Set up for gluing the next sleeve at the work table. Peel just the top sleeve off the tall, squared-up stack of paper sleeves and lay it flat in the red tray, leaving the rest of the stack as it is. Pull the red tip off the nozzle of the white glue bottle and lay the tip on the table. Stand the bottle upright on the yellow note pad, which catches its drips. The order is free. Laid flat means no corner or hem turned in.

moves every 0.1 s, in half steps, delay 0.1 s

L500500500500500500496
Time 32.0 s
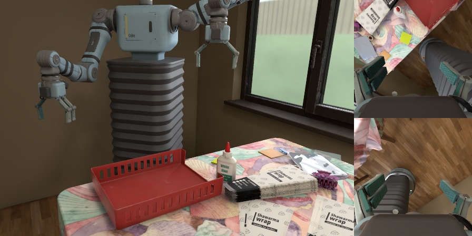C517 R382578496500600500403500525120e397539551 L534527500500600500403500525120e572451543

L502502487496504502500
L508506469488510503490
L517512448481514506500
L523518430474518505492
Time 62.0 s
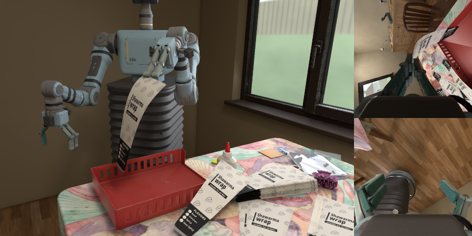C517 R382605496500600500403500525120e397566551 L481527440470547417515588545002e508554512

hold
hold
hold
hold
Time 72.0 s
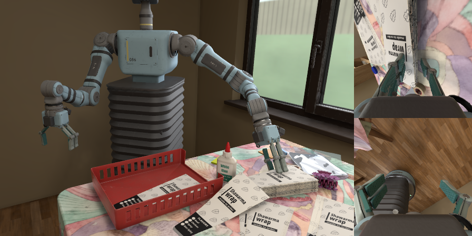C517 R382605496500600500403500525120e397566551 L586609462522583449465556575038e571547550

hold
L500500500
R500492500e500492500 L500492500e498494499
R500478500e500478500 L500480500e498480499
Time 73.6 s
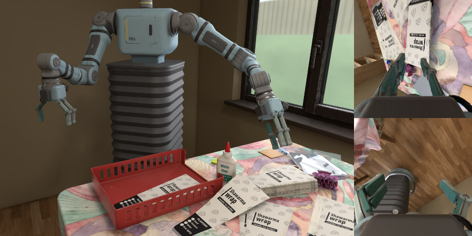C517 R382580496500600500403500525120e397541551 L586584462523583449465556575038e571522550

hold
R500498500
hold
L496496499503498500503
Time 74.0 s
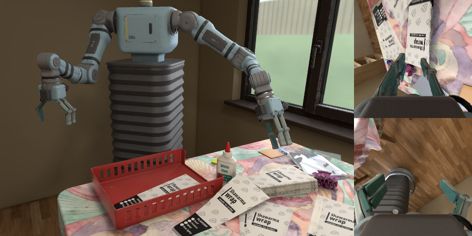C517 R383581496500600500403500525120e397541551 L586584462523583449465556575037e571522550

L488490493508494503500
L476482489515488506500
L459470484520484510500
L446464485525484514500
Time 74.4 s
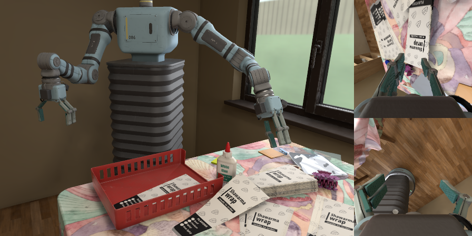C517 R383580496500600500403500525120e397541551 L583582461523587457459549577040e567524544

L435466486528486516500
L427474488530488517500
L414484488530492517503
L402490487528496519500
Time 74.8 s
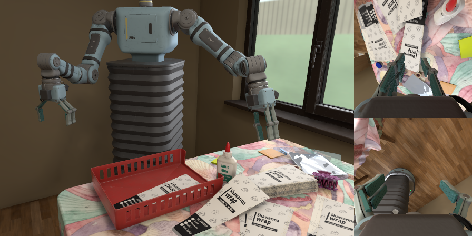C517 R383580496500600500403500525120e397541551 L569575458516596477447528580040e554527529

L400492487527502518500
L403490490525506516500
L416488492520506513500
L438488496514506508500
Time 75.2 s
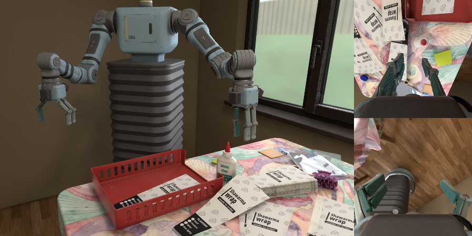C517 R382580496500600500403500525120e397541551 L550574456505600494446508584044e543526519

L468492499508504506500
hold
L500500500
hold
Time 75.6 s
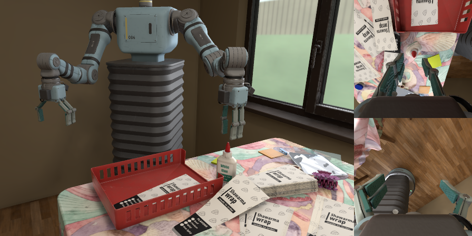C517 R382580496500600500403500525120e397541551 L542572455500600501448499585044e537524514

L500504500
L500516500
L499528502498500499495
L497540500
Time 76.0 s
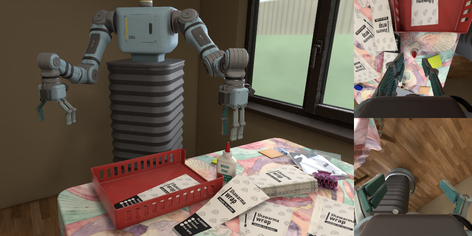C517 R382580496500600500403500525120e397541551 L542574455500600501448499585043e537524514

L498546499500500500496
L498542499
L497530500
L499514502
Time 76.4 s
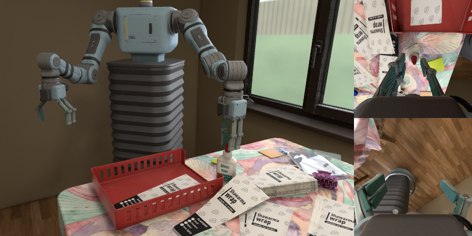C517 R383580496500600500403500525120e397541551 L542584455500600501448499585037e534526514

L500504500
hold
L500500500498500499464
hold
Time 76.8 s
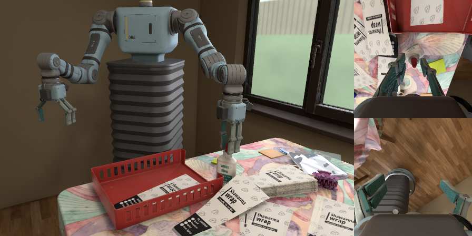C517 R382580496500600500403500525120e397541551 L542585455500600500448500585036e534526514

hold
hold
hold
hold
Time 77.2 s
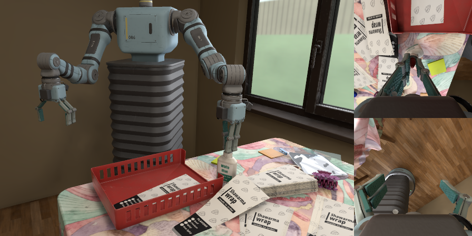C517 R382580496500600500403500525120e397541551 L542585455501600500448500585014e534527515

L500498500
hold
hold
hold
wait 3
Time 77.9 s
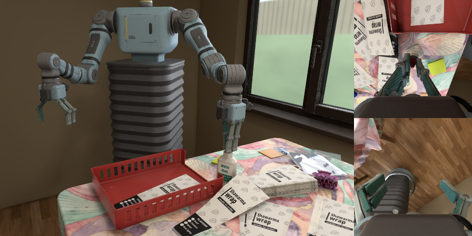C517 R383580496500600500403500525120e397541551 L542585455501600500448500585013e534527515

R508504496498492496500 L500480500
R520510490494484491500 L499462502
R528516486490476487500 L497444500502498501500
R535518484486472485500 L493434500502496501500
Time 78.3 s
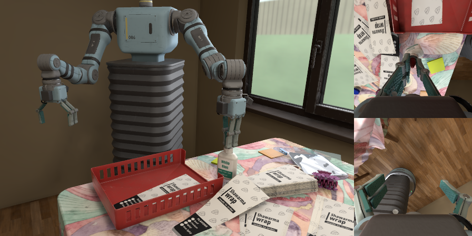C517 R386582494505600496401506514120e397541552 L541578455501600500447500585013e536526515

R539518482485470484500 L476434495502490504500
R542516481483470482497 L457440490502482504500
R540514483483470482500 L442456487504474505500
R542514484482470481497 L431470486504470505500
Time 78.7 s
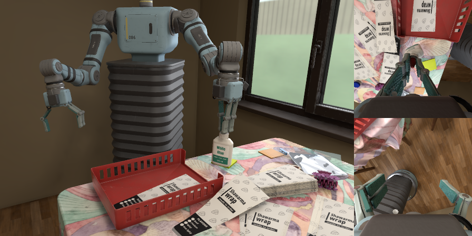C517 R394586490517598489402516494117e398542553 L536567453499600500440499580013e534523512

R543512482480472483500 L428480486504468505500
R545510484479474482500 L428484486503468502500
R546508485477474480500 L427490488503468502500
R545504484476476482500 L426492489502468504500
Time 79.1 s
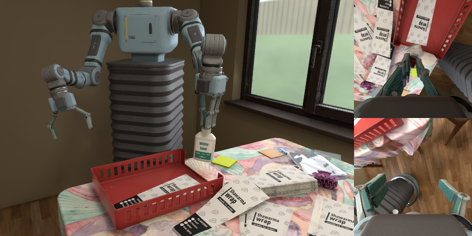C517 R404588486534592480409527469116e399544555 L519563450496600503421495561013e522520507

R545502484475476484500 L422494491502468504500
R544500485473478482497 L423498492503470502500
R544498485473480482500 L420500493503470502500
R544496485472480481497 L418500496502468501500
